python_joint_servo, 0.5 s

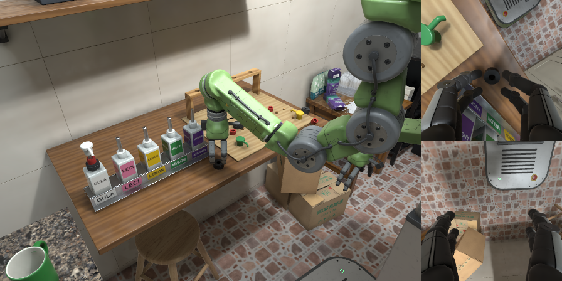R joints -3 -51 48 72 156 82 70, 251 -187 713, 0 0 -100, 0 100 0, 126, tips 18 -74 147, 18 74 147, -18 74 147, -18 -74 147. L joints 24 -11 46 83 107 163 51, 429 350 956, 0 0 -100, -84 54 0, 34, tips 18 25 147, 18 -25 147, -18 -25 147, -18 25 147. Torso joints 795. Base. Camera -244 773 1584, 70 -41 -58, -53 -85 -3
right.servo_j([-0.057, -0.885, 0.837, 1.261, 2.729, 1.438, 1.215])
right.gripper.move(0.126)
right.move_thumb(0.018, -0.074, 0.147)
right.move_index(0.018, 0.074, 0.147)
right.move_middle(-0.018, 0.074, 0.147)
right.move_ring(-0.018, -0.074, 0.147)
left.servo_j([0.414, -0.195, 0.798, 1.453, 1.873, 2.837, 0.883])
left.gripper.move(0.034)
left.move_thumb(0.018, 0.025, 0.147)
left.move_index(0.018, -0.025, 0.147)
left.move_middle(-0.018, -0.025, 0.147)
left.move_ring(-0.018, 0.025, 0.147)
torso.move(0.795)
base.move(0.000, 0.000, 0.000)

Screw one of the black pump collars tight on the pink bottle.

left.servo_j([0.414, -0.167, 0.728, 1.485, 1.905, 2.801, 0.921])
left.move_ring(-0.018, 0.025, 0.146)
